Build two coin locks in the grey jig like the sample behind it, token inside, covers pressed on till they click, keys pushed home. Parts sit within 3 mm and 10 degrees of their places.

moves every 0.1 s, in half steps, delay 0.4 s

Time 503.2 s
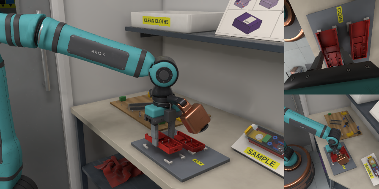C518 R518611464500600500583500555051

R498508500502500500500
R498508500
R498508500
R498508501
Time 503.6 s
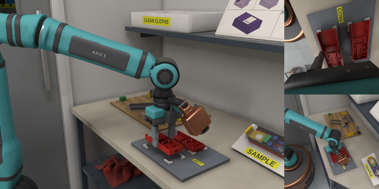C518 R518612464499600502583500556051

R498508501502500500500
R498508501
R498506500503500503500
R498504500
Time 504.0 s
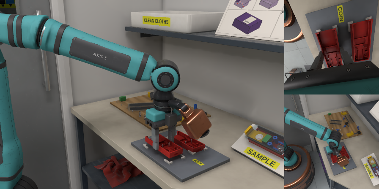C518 R518614464498600502583500556051

R499504498
R499504498499500498500
R498504500495500497500
R498504501493500494500
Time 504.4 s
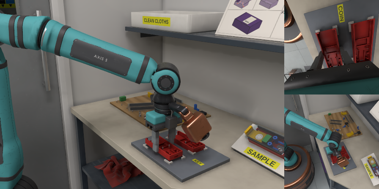C518 R518616464497600504583500556051

R498506501493500494500
hold
hold
hold
